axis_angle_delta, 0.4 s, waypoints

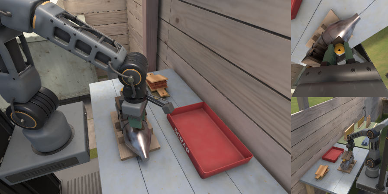R 375 -144 169, 0 0 -100, -55 -83 0, 27. Camera 290 -488 564, 24 73 -64, 95 -32 -1

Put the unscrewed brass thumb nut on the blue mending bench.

position: 0.2 -0.4 3.6; rotation: -0.01 -0.02 -1.00 1.7; gripper: 0.0
